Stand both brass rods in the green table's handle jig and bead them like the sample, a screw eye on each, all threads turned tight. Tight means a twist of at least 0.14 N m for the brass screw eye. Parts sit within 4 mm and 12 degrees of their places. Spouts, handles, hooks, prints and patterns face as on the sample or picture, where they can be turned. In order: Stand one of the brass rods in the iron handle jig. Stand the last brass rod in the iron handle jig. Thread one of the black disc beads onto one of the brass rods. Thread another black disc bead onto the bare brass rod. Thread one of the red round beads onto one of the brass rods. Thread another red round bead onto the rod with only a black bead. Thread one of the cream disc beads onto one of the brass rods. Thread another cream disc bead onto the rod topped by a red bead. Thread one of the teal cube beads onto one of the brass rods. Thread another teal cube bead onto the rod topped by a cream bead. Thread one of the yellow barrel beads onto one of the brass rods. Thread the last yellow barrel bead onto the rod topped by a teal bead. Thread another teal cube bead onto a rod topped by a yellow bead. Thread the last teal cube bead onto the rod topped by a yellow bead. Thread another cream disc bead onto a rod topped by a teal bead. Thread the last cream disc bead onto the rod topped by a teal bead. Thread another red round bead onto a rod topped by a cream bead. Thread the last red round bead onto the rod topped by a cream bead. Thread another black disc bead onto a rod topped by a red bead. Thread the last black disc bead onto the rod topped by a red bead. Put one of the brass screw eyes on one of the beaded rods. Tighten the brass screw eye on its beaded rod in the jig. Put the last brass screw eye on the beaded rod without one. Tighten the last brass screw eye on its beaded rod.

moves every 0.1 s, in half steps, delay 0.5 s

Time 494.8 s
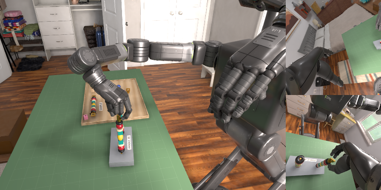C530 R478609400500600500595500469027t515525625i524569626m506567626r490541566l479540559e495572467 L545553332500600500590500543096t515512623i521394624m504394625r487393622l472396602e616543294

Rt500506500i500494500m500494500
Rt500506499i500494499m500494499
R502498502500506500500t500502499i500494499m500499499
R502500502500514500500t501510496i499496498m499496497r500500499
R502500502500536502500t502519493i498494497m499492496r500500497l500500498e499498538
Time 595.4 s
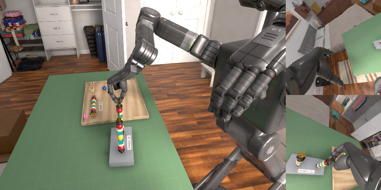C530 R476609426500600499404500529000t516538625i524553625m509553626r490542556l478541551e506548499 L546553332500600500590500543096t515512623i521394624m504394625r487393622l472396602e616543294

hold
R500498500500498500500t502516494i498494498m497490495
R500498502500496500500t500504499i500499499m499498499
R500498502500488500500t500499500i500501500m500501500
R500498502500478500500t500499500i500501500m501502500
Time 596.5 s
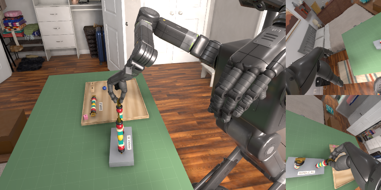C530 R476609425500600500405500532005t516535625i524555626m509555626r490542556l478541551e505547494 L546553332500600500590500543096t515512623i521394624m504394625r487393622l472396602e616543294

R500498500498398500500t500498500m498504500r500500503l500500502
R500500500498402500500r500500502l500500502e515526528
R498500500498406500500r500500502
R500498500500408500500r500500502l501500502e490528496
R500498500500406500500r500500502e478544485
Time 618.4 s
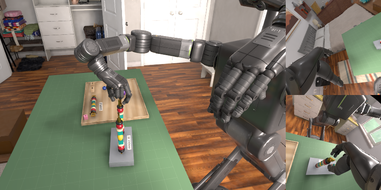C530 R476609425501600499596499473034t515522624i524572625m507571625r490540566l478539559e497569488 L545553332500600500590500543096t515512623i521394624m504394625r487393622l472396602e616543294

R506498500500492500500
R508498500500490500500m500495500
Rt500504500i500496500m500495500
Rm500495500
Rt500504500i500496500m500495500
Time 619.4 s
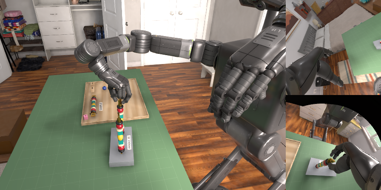C530 R477610426500600500598500479019t515529624i524565625m506562625r490540566l478539559e497569487 L546553332500600500590500543096t515512623i521394624m504394625r487393622l472396602e616543294

R496500502500580502500t500504500i500496500m500495500e520502571
R500498504500602502500t500499500i500496500m500500499
R502498504498608500500i500496500e541496595
R502498502498612500500i500495500
R500498500498612500500t500503499i500498500
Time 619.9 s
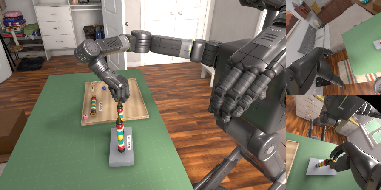C530 R477610425500600500595500470007t515535624i524559625m507555625r490540566l478539559e497569488 L545553332500600500590500543096t515512623i521394624m504394625r487393622l472396602e616543294

R500498498498610502500t501512497i499498499m499495498r500500499l500500499
R500498500498606502500t502520493i498495497m499491496r500500497l501500497e540486557
R502498500498602500500t503523491i497492496m499488494
R502496500498598500500i498491496m499488494r500500497l501501497
R502496498500596500500t502520492r500500497
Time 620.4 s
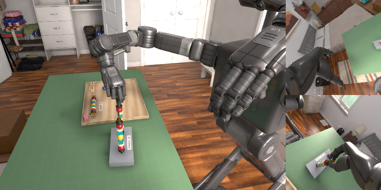C530 R476610426500600501541501409006t515533625i524553625m507555625r490540566l478539559e504569507 L546553333500600500590500543096t515512623i521394624m504394625r487393622l472396602e616543294

R500496498500598500500r500500497l500500498
R498498498500600500500r500500497l500500498e489474480
R498498498500604500500
R498496500500608500500i497491496r500501497l500501498
R498496500500610500500e461464419
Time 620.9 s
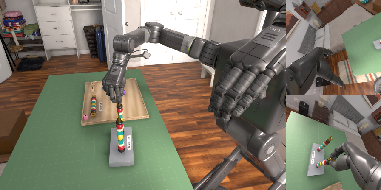C530 R476610426500600500459500409000t515538624i523553625m507554625r490540562l479540556e513566520 L546553333500600500590500543096t515512623i521394624m504394625r487393622l472396602e616543294

R498496500500612500500
R500498500500604500500r499501499l500501499e465464405
R500498500502594500500
R500498502502564500500
Rr500501499
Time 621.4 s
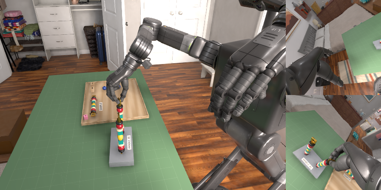C530 R476610426500600500404500471000t515538624i523553625m507554625r491541558l479540553e510561514 L546553333500600500590500543096t515512623i521394624m504394625r487393622l472396602e616543294

hold
R502498502
hold
hold
Rt502518493m499490495r500501500
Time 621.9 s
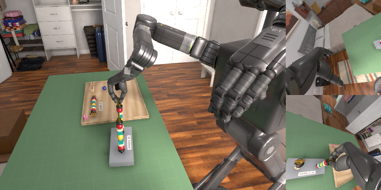C530 R476610425500600500409500541000t515538624i523553625m507554625r490542557l478541551e502554495 L546553332500600500590500543096t515512623i521394624m504394625r487393622l472396602e616543294

R500498500500496500500t501508497i499496498m499495498
R502498502500490500500t500499500i500501500m500501500r500499500
R502498502500478500500r500499500
R502498502500454500500t500499500i500502500m500502500
R500498502500430500500t500499500i500502500m500502500e522514567
R500498502500408500500t500497500i500504500m500504500
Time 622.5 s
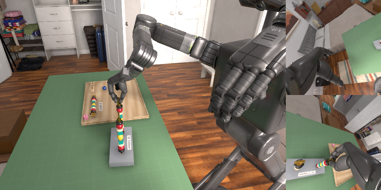C530 R476610426500600500409500541001t515538624i523553625m507554625r490543556l478541551e502554494 L546553332500600500590500543096t515512623i521394624m504394625r487393622l472396602e616543294

R502498502498398500500t500490500i500512500m500510500r500500503l500499501
R502498502498392500500t500485500i500516500m500514500r500499504l500498505
R502498502498392500500t500490500i501511500r500499507l500499504e538532567
R500498500500396500500t500496500
R500498500500400500500r500499504l501500502
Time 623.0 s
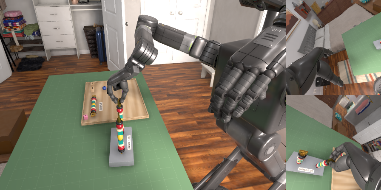C530 R476610425500600501400500507007t515535624i523556625m506557625r490542556l478541551e504556501 L546553332500600500590500543096t515512623i521394624m504394625r487393622l472396602e616543294

R500500500498400500500r500500502
R498500500498400500500r500500502l500500502
R498500500498398500500l500500502
R500498500500394500500
R502498500500392500500
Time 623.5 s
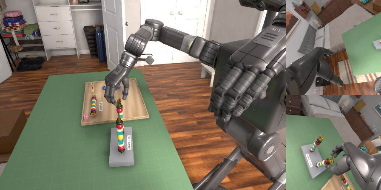C530 R476610426500600501430501428034t515522624i524571625m506571625r490541564l478540556e513563518 L546553333500600500590500543096t515512623i521394624m504394625r487393622l472396602e616543294

R502498498500392500500l500499501
R502500500500390500500
R502500500500390500500
R502500500500388500500e459496403
R502498500500386500500
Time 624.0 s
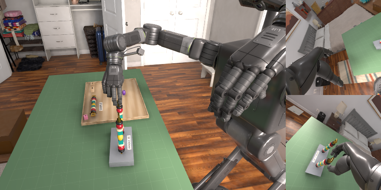C530 R476610426500600500507500400034t515522624i524571625m506571625r490540566l478540559e511568517 L546553333500600500590500543096t515512623i521394624m504394625r487393622l472396602e616543294

R502496500500408500500e478486421
R502498502502450500500
hold
R500498504
hold
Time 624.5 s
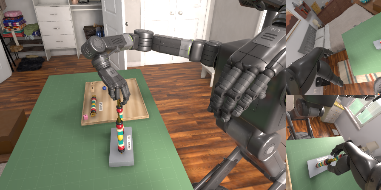C530 R476610426500600500583500444034t515522624i524571625m506571625r490540566l478539560e500570499 L545553333500600500590500543096t515512623i521394624m504394625r487393622l472396602e616543294

hold
R502500500500496500500t500503500i500498500m500497500
R502500500500492500500t500505500i500497500m500495500
R502500502500492500500i500497500
Rt500504500i500497500m500495500
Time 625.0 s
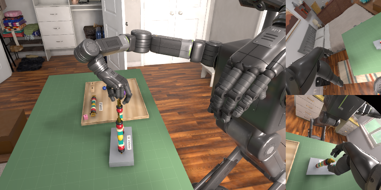C530 R476609426500600500596500473034t515522624i524571625m506571625r490540566l478539560e497568488 L546553332500600500590500543096t515512623i521394624m504394625r487393622l472396602e616543294

Rt500504500i500497500m500495500
Rt500504500i500497500m500495500
Rt500504500i500497500m500495500
Rt500504500i500497500m500495500
Rt500504500i500497500m500495500
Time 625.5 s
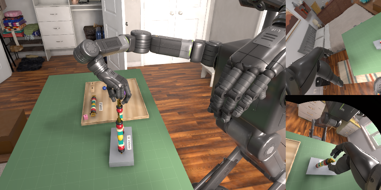C530 R476610426501600500597500477026t515526624i524568625m506567625r490540566l478539560e497569487 L545553332500600500590500543096t515512623i521394624m504394625r487393622l472396602e616543294

Rt500504500i500497500m500495500
Rt500504500i500497500m500495500
R502498502500502502500t500504500i500497500m500495500
R500498500500514502500t500504500i500496501m500496500
R500500500500530500500t500499500m500500499
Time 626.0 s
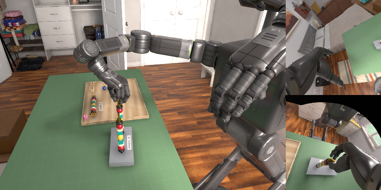C530 R476610426501600500597500477013t515533624i524563625m506559625r490540566l478539560e497569487 L545553332500600500590500543096t515512623i521394624m504394625r487393622l472396602e616543294

R500500502498562500500i500495500
R502500502498590500500i500493499e523500583
R502498504500606500500t500503499i500497499m500499500
R502498502500610500500t502520493i498494497m499491496r500500499l501501499
R500498502500608500500t505535484i497488493m498483491r500500497l501500497
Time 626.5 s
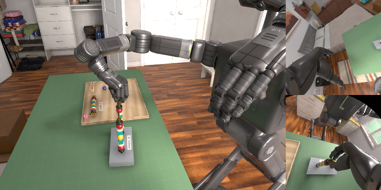C530 R476610426500600501596501472005t515536625i524558626m507554626r490540566l478539560e497569488 L546553332500600500590500543096t515512623i521394624m504394625r487393622l472396602e616543294

R500498500498608502500t507541477i496483491m498478487l501500497e546488577
R500496500498606502500r500500497l501500497
R502496500498604502500m497478487r500500497l501500498
R502496500498602500500r500500497l500500498
R500496498498600500500t507538478r500500497l500500498
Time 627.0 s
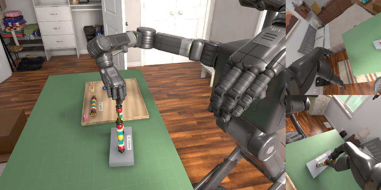C530 R476610426500600501550501413001t514537624i523551624m507555626r490540565l479539559e503569505 L546553333500600500590500543096t515512623i521394624m504394625r487393622l472396602e616543294

R500496498498596500500
R500496498500590500500m497478486r500501497l500501498
R498496500500576500500e491478482
R498496500500560500500
R498498500500548500500t510538478i497485492r499501499l500501499
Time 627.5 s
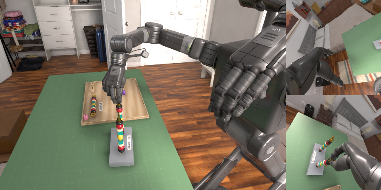C530 R476610426500600500467500406000t514538624i522551624m507555625r490540560l479539555e513567520 L546553333500600500590500543096t515512623i521394624m504394625r487393622l472396602e616543294

R500498500500544500500
R500498500500544500500i497487493m497476485l500501499
R500498500500544500500r500501499l500501499
R500498500502544500500e483480467
R500498500502544498500
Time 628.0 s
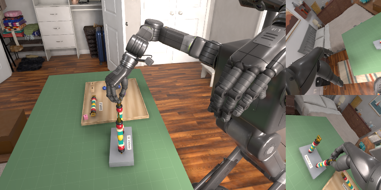C530 R476610426500600500418500443000t511538623i522549623m507556626r491541557l479540552e512563518 L546553333500600500590500543096t515512623i521394624m504394625r487393622l472396602e616543294

R500498500500544498500t513539478m497474484r500501499
R500498500500542500500
R502498502500542500500
R502498502500544500500e485484458
R500498500500544500500
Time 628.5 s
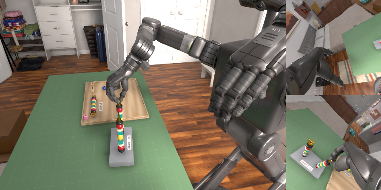C530 R476610426500600500403500476000t511538623i523548623m507556626r490542556l478542551e509560512 L546553333500600500590500543096t515512623i521394624m504394625r487393622l472396602e616543294

R500498500500544500500
R500498500500542500500t515539478i497489494m498473483
R502498502500542498500
R502498502500532498500e493490470
R502498502500518498500
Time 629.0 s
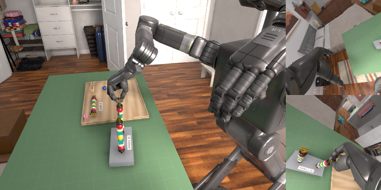C530 R476610426500600499401500511000t511538623i522548623m507556626r490543556l478542551e505557504 L546553332500600500590500543096t515512623i521394624m504394625r487393622l472396602e616543294

Rt518540477m498473482
hold
hold
Rm498472481
Ri501493497
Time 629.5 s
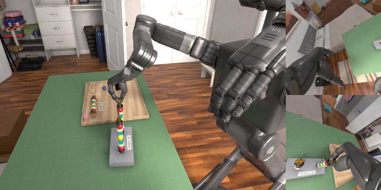C530 R476610426500600499408500540000t509538623i519548622m506557626r490543556l478542551e502555495 L545553332500600500590500543096t515512623i521394624m504394625r487393622l472396602e616543294

R502498500500502500500t519540477i499513504
Ri497513503
Rt516539477i497511502m498471481
R500498502t515538477i498505500m498470480
Ri500501500
Ri501500500
hold
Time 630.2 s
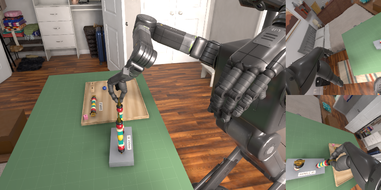C530 R476610426500600500409500541002t512539623i520555625m506558626r490543556l478542551e502554494 L546553332500600500590500543096t515512623i521394624m504394625r487393622l472396602e616543294

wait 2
R500498500500488500500t506508498i504500501m500495498r500497511l501497509
R500498500500474500500t503499501i504498501m500497499
R502498502500466500500i503496500
R502498502500464500500i501494499
R500498502500464500500i501494500
R500498500500464500500t502506498i500499499m499496498r500500499
R500498500500476500500t501511496i499498498m499495497r500500497l500500498
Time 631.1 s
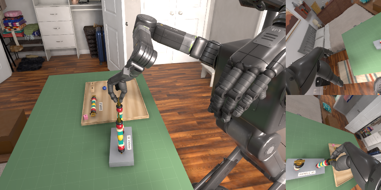C530 R476610426500600500408500539004t512540623i520558625m507559626r490542558l478541553e502554495 L546553332500600500590500543096t515512623i521394624m504394625r487393622l472396602e616543294

Rl501500497
Rt501509497i499496498m500496498r500500497
Rt501508498r500500497l501501497
Rr500500497
Rt500504499i499498499m500498499r500500499l500500499
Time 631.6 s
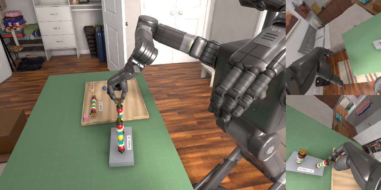C530 R476610426500600500400500510003t514537625i524553626m507557626r490540566l479539560e505557502 L546553333500600500590500543096t515512623i521394624m504394625r487393622l472396602e616543294

Rt500500499i500501500m499500500r500500502l500499502
Rt500499500i500501500m500501500r500500502
Rt500499500i500502500m500502500
Rt500498500i500502500m500502500
Rt500498500i500503500m500503500
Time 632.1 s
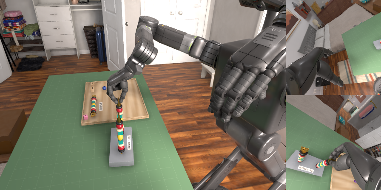C530 R476610426500600500400500505002t514538624i524554625m506557625r490540561l479540555e505557504 L546553332500600500590500543096t515512623i521394624m504394625r487393622l472396602e616543294

Rt501492500i500509500m500508500r500500501l500500501
Rt501487500i500514501m500513500r500500502
Rt501483500i500518501m500516500l500500502
Rt500482500i500518500m500517500r500500502
Rt500486500i500513500m500512500
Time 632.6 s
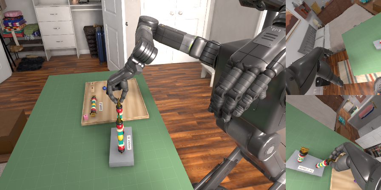C530 R476610426500600500400500505007t514536624i524557625m506559626r490540563l479539557e505557504 L546553332500600500590500543096t515512623i521394624m504394625r487393622l472396602e616543294

hold
Ri500503500
hold
hold
hold
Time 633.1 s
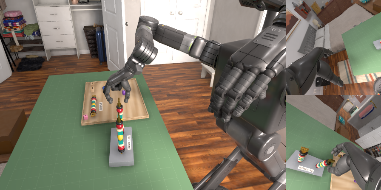C530 R476610426500600500400500505050t515515624i524580626m506581626r490540565l479539559e505557504 L546553332500600500590500543096t515512623i521394624m504394625r487393622l472396602e616543294

R500484502
R500456502e508476502
R514432504
R540422509
R568428514
R583438519
R585452519
